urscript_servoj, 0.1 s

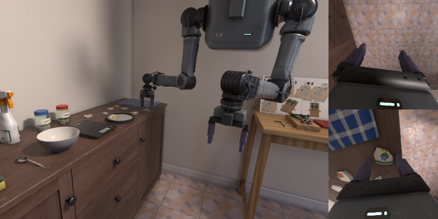R joints 5 -6 112 99 -54 -93 -66, -6 -573 835, 0 0 -100, -12 99 0, 71. L joints 8 -3 -19 94 -1 -103 21, 454 95 909, 0 0 -100, 0 100 0, 94. Torso joints 556. Base. Camera 1053 193 1171, -84 -48 -26, -51 86 5
servoj([0.0914, -0.0963, 1.9586, 1.7329, -0.9355, -1.6313, -1.1446]) # right
rq_move(63) # right
servoj([0.1405, -0.0539, -0.3398, 1.6422, -0.0156, -1.7927, 0.3592]) # left
rq_move(0) # left
set_torso([0.556])
set_base([0.000, 0.000, 0.0000])

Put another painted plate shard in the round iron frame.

servoj([0.0836, -0.0989, 1.9495, 1.7280, -0.9288, -1.6233, -1.1337]) # right
set_base([0.000, 0.000, 0.0004])
